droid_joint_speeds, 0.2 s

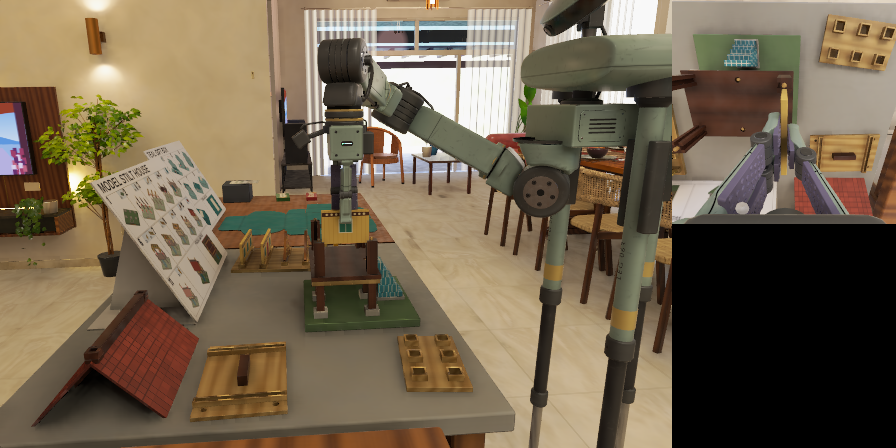R joints 29 117 -77 93 -62 100 69, 670 194 203, 0 -1 -100, -1 100 -1, 5. Torso joints 581. Base. Camera 742 996 384, -7 -97 -24, -100 7 -2

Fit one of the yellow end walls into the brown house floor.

[0.03, -0.10, -0.09, 0.15, -0.09, -0.14, 0.05, 1.00, 0.000, 0.000, 0.000, 0.00]
